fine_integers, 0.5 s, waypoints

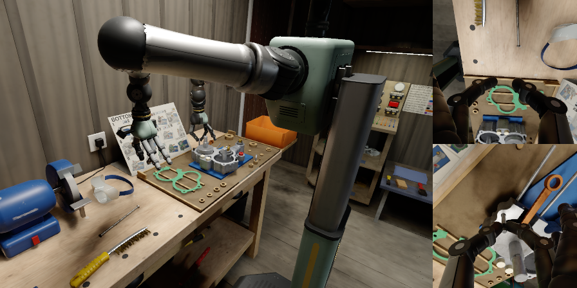R 581 -77 135, -4 -3 -100, -56 -83 4, 2, tips 0 -12 144, 23 80 144, 0 8 146, -23 79 145. L 451 366 230, 0 0 -100, 100 -1 0, 21, tips 0 20 145, 23 -101 131, 0 -18 146, -23 -102 129. Base. Camera -198 833 632, 54 -74 -40, -80 -60 4
58121,-7742,13472,29680,-9090,-441,194,0,-1186,14411,2303,8047,14438,0,778,14616,-2303,7882,14475,45134,36617,23044,-22283,-22106,31,2051,0,1982,14474,2303,-10094,13073,0,-1839,14636,-2303,-10239,12943,0,0,0

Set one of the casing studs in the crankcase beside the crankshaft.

58035,-7605,13476,26646,-16015,-470,0,0,-298,14029,2303,8054,14432,0,-767,13871,-2303,7922,14458,45158,36588,23095,-22284,-22107,40,2146,0,1996,14470,2303,-10323,12847,0,-1839,14643,-2303,-10242,12962,-21,41,2
